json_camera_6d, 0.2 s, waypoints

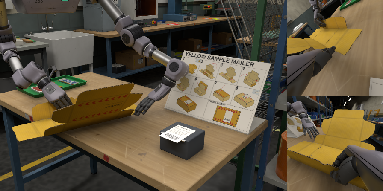R -337 48 1355, 43 70 57, 58 27 -77, 0, tips 15 35 123, 20 47 123, 5 48 124, -11 49 123, -28 47 109. L 66 74 1356, 14 92 36, 97 -19 12, 29, tips 56 -104 74, 30 -143 97, 5 -153 102, -20 -145 97, -44 -122 86. Base. Camera 1342, 0 -94 -33
{"right": {"position": [-0.337, 0.048, 1.355], "rotation": [0.691, -0.661, 0.291, 0.581, 0.270, -0.768], "gripper": 0.000, "thumb": [0.015, 0.035, 0.123], "index": [0.020, 0.047, 0.123], "middle": [0.005, 0.048, 0.124], "ring": [-0.011, 0.049, 0.123], "little": [-0.028, 0.047, 0.109]}, "left": {"position": [0.066, 0.074, 1.356], "rotation": [-0.181, -0.330, 0.926, 0.974, -0.191, 0.123], "gripper": 0.029, "thumb": [0.056, -0.104, 0.074], "index": [0.030, -0.143, 0.097], "middle": [0.005, -0.153, 0.102], "ring": [-0.020, -0.145, 0.097], "little": [-0.044, -0.122, 0.086]}, "base": [0.000, 0.000, 0.000]}

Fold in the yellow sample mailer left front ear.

{"right": {"position": [-0.338, 0.048, 1.358], "rotation": [0.669, -0.671, 0.319, 0.616, 0.261, -0.743], "gripper": 0.000, "thumb": [0.019, 0.064, 0.109], "index": [0.019, 0.032, 0.115], "middle": [0.005, 0.041, 0.119], "ring": [-0.011, 0.046, 0.122], "little": [-0.028, 0.047, 0.109]}, "left": {"position": [0.057, 0.071, 1.352], "rotation": [-0.183, -0.332, 0.925, 0.973, -0.193, 0.124], "gripper": 0.031, "thumb": [0.056, -0.104, 0.074], "index": [0.030, -0.144, 0.096], "middle": [0.005, -0.154, 0.102], "ring": [-0.020, -0.145, 0.097], "little": [-0.044, -0.122, 0.086]}, "base": [0.000, 0.000, 0.000]}
